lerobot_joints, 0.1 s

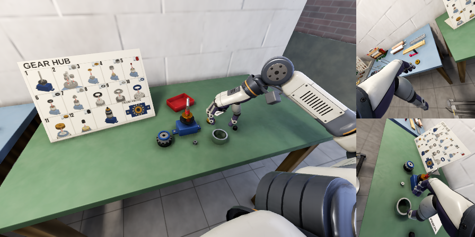R joints 130 112 -106 127 105 -81 -20, 344 -402 943, 1 0 -100, 77 64 0, 47, tips 15 15 125, 24 77 126, 6 76 126, -10 40 66, -21 39 59. L joints -50 82 95 110 93 -98 13, 375 499 1090, 0 0 -100, -100 0 0, 96, tips 15 12 123, 21 -106 124, 4 -106 125, -13 -107 122, -28 -104 102. Torso joints 572. Base. Head -36 41. Camera 118 -49 1293, 62 -44 -65, -58 -81 0
{"right_j1.pos": 130.3, "right_j2.pos": 111.7, "right_j3.pos": -106.3, "right_j4.pos": 126.8, "right_j5.pos": 104.7, "right_j6.pos": -80.8, "right_j7.pos": -20.2, "right_grip.pos": 49, "right_thumb_x.pos": 14.9, "right_thumb_y.pos": 14.8, "right_thumb_z.pos": 124.7, "right_index_x.pos": 24.2, "right_index_y.pos": 76.5, "right_index_z.pos": 125.5, "right_middle_x.pos": 6.3, "right_middle_y.pos": 76.4, "right_middle_z.pos": 125.7, "right_ring_x.pos": -9.9, "right_ring_y.pos": 39.9, "right_ring_z.pos": 66.1, "right_little_x.pos": -21.3, "right_little_y.pos": 39.1, "right_little_z.pos": 59.4, "left_j1.pos": -49.5, "left_j2.pos": 82.5, "left_j3.pos": 95.4, "left_j4.pos": 110.1, "left_j5.pos": 92.7, "left_j6.pos": -98.4, "left_j7.pos": 12.7, "left_grip.pos": 100, "left_thumb_x.pos": 15.0, "left_thumb_y.pos": 12.0, "left_thumb_z.pos": 123.1, "left_index_x.pos": 21.1, "left_index_y.pos": -105.7, "left_index_z.pos": 124.2, "left_middle_x.pos": 4.0, "left_middle_y.pos": -106.2, "left_middle_z.pos": 125.3, "left_ring_x.pos": -12.6, "left_ring_y.pos": -106.9, "left_ring_z.pos": 121.5, "left_little_x.pos": -28.2, "left_little_y.pos": -104.4, "left_little_z.pos": 102.2, "t1.pos": 572.4, "forward.pos": 0.0, "left.pos": 0.0, "turn_left.pos": 0.0, "pan.pos": -35.5, "tilt.pos": 40.7}

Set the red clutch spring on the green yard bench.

{"right_j1.pos": 131.5, "right_j2.pos": 103.2, "right_j3.pos": -102.5, "right_j4.pos": 123.6, "right_j5.pos": 108.3, "right_j6.pos": -82.4, "right_j7.pos": -14.3, "right_grip.pos": 34, "right_thumb_x.pos": 14.9, "right_thumb_y.pos": 24.0, "right_thumb_z.pos": 124.7, "right_index_x.pos": 24.2, "right_index_y.pos": 70.9, "right_index_z.pos": 125.5, "right_middle_x.pos": 6.3, "right_middle_y.pos": 70.3, "right_middle_z.pos": 125.7, "right_ring_x.pos": -9.9, "right_ring_y.pos": 40.3, "right_ring_z.pos": 66.3, "right_little_x.pos": -20.9, "right_little_y.pos": 38.9, "right_little_z.pos": 59.5, "left_j1.pos": -49.5, "left_j2.pos": 82.6, "left_j3.pos": 95.4, "left_j4.pos": 109.9, "left_j5.pos": 92.7, "left_j6.pos": -98.5, "left_j7.pos": 12.7, "left_grip.pos": 100, "left_thumb_x.pos": 15.0, "left_thumb_y.pos": 12.0, "left_thumb_z.pos": 123.1, "left_index_x.pos": 21.1, "left_index_y.pos": -105.7, "left_index_z.pos": 124.2, "left_middle_x.pos": 4.0, "left_middle_y.pos": -106.2, "left_middle_z.pos": 125.3, "left_ring_x.pos": -12.6, "left_ring_y.pos": -106.9, "left_ring_z.pos": 121.5, "left_little_x.pos": -28.2, "left_little_y.pos": -104.4, "left_little_z.pos": 102.2, "t1.pos": 571.3, "forward.pos": 0.0, "left.pos": 0.0, "turn_left.pos": 0.0, "pan.pos": -35.5, "tilt.pos": 40.7}
